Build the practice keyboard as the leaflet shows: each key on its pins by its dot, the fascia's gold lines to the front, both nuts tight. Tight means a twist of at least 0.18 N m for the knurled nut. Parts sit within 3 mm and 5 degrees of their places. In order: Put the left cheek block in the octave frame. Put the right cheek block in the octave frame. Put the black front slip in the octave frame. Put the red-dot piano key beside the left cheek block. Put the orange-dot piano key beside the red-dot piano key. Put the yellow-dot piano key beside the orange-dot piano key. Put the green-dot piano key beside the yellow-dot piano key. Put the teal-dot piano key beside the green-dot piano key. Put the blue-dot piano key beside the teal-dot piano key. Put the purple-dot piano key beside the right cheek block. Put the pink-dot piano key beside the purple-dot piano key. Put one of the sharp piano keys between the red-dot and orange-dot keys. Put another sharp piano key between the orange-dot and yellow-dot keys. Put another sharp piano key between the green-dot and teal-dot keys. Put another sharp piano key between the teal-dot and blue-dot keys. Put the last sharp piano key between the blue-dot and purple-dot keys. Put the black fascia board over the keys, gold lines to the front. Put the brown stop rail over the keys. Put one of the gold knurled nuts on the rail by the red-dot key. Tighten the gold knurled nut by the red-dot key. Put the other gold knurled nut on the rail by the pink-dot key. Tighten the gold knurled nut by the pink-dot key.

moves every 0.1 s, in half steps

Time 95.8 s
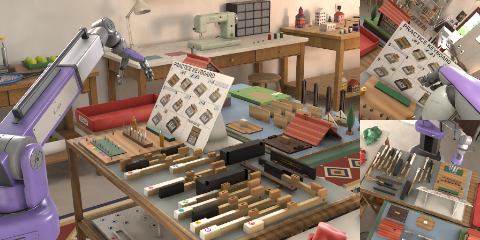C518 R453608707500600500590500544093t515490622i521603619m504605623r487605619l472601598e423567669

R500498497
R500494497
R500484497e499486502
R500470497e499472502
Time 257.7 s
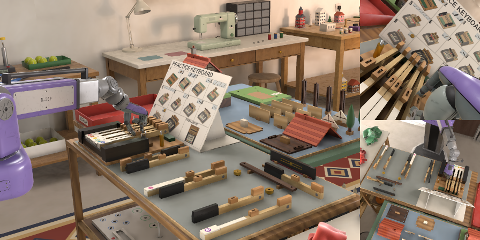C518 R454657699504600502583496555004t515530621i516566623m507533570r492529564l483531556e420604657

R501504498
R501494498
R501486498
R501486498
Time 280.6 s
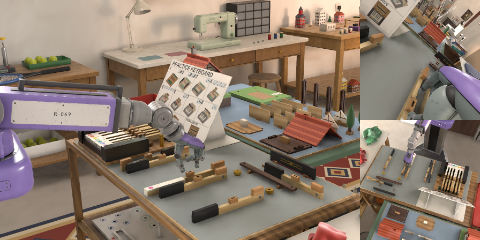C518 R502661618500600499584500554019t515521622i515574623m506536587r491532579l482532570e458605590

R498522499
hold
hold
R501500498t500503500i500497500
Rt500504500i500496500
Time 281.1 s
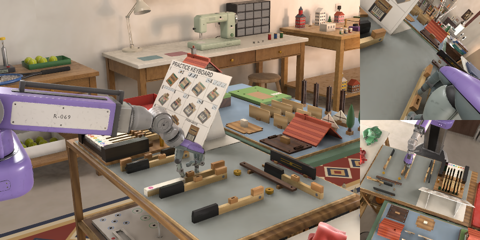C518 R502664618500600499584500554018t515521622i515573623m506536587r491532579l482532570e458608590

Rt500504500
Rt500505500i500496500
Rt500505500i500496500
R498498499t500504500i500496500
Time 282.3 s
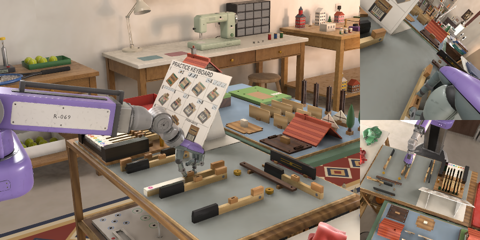C518 R502664618500600499584500553006t515529622i516564623m506534582r492531575l483531566e458608590

R498490499m500498496r500499496l501499496
R500474500m500499496r500499496l501499496
R501456498m500499496r500499496l501499496
R500442497m500499496r500499496
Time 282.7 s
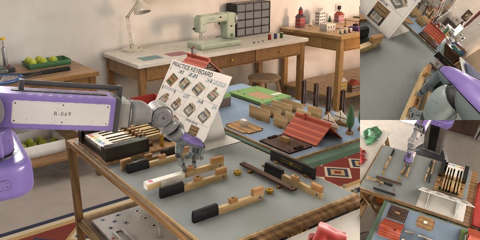C518 R502657618500600499584500553005t515528622i516564623m506532577r492529571l484530561e458604590

R500440497i501490498m501499496r500499496l501500498
R498450499m501499496r500499496l500501498
R498468499
R498484499m500500497r500500496l500501499
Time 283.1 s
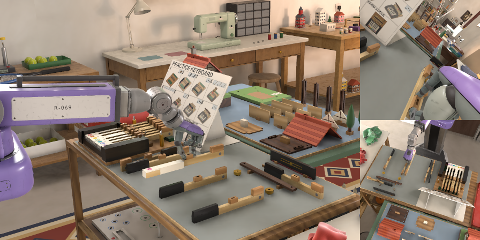C518 R502649618500600499584500554005t515528622i516564622m507531573r492528567l483531558e458596590

hold
R501498498
Rm500501498r500500497l500500499
hold
R498496499
R495482506
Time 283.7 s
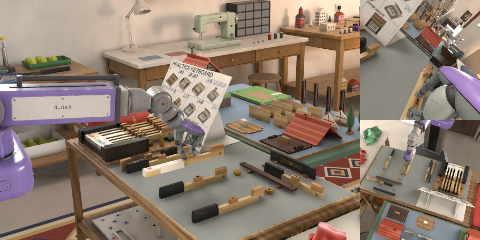C518 R502648618500600499584500554005t515528622i516564622m507533570r492529564l483531556e458595590

R489468517
R475466544
R461470568500502500500
R450480588
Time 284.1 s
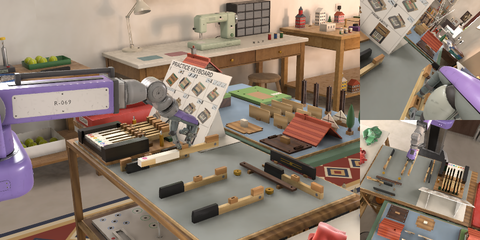C518 R498643624500600499585500553005t515528622i516564622m507533570r492528564l483531556e453590597

R441490596501502498500
R438496599
R440496601
R439498602
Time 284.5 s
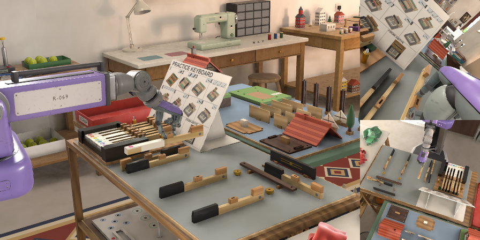C518 R484641648501600499585500552005t515528622i516564622m507533570r492528564l483531556e443589614

R440498601501500498500
R440498601
R440498601
R445500594500502500500
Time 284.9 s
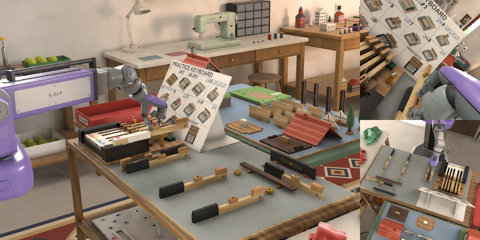C518 R471641670502600499586499552005t515528622i516564622m507533570r492528564l483531556e433590633

R449502590
R453506578
R462512564
R475522541
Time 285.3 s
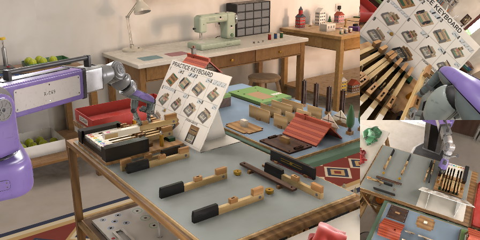C518 R461643688502600498586499551005t515528622i516564622m507533570r492528564l483531556e426591649

R488528518
R495518503
hold
hold
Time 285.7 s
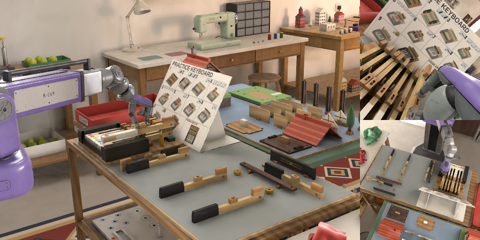C518 R460647691502600499586499551005t515528622i516564622m507533570r492528564l483531556e425595652

hold
R501500498
R501500498501500498500
R500502497t502512497l501500501
R498506496
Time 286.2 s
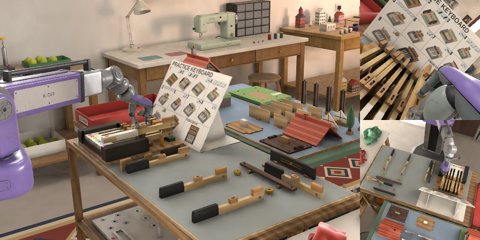C518 R460647691503600499586498551005t515528622i516564622m507533570r492528564l483531556e424595651

R500508497
R500508497t502513496
R500508497
R500508497500498500500
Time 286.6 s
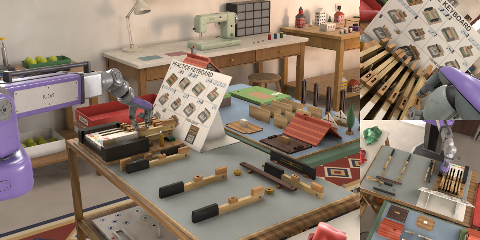C518 R460650690503600499586498551005t516528622i516564622m507533570r492529564l483531556e424597651

R501508498
R501508498500498500500
R500508497
R500510497
